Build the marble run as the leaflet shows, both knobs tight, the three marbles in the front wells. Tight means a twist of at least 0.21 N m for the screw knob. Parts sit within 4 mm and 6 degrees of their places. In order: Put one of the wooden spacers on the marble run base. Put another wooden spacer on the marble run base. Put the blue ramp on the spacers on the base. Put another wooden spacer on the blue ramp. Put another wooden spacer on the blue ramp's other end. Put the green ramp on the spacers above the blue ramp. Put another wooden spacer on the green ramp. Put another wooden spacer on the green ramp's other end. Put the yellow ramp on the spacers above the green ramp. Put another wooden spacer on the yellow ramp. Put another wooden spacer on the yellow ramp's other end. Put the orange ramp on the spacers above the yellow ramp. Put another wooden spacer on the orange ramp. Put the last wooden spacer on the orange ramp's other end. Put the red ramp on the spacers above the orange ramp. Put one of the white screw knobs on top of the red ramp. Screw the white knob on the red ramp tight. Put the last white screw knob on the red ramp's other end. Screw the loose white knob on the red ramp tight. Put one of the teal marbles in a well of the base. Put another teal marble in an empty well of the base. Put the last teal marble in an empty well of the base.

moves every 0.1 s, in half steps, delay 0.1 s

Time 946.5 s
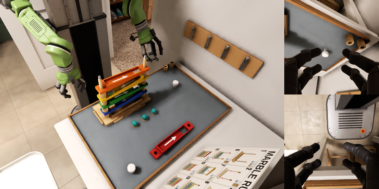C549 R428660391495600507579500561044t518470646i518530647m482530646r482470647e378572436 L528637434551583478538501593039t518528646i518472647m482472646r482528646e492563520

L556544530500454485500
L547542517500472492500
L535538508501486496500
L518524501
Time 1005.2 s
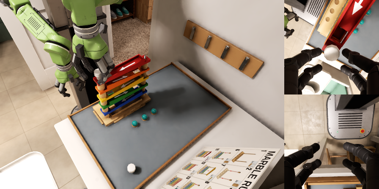C549 R428657390495600507579500561044t518470646i518530647m482530646r482470647e378569436 L469598355500600500596500472037t518527646i518473646m482473646r482526646e487551428

L517500505500384500500e505502505
L516498509500382500500e506504508
L515500513500382500500e506506510
L512500516500384500500e505504512
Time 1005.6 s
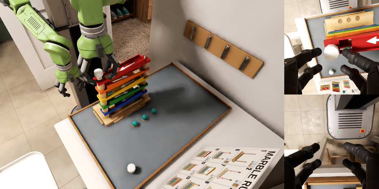C549 R428657390495600507579500561044t518470646i518530647m482530646r482470647e378569436 L473598355499600500583500555037t518527646i518473646m482473646r482526646e488551429

L510498517500384500500e504506514
L505498518500384500500e503508513
Re500500500 L503500519502384501500e503510513
L499500518502384501500e501506513
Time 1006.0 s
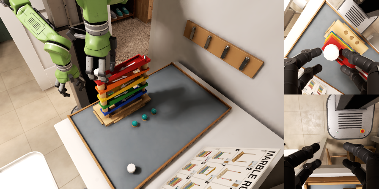C549 R428657390495600507579500561044t518470646i518530647m482530646r482470647e378569436 L475598358500600500511500599037t518527646i518473646m482473646r482526646e489553432

L495502517500384500500e499506512
L491500516500384500500e499504512
L488498513502384501500e498502508
L485498510502384501500t500497500i500503500m500502500r500498500e496496505
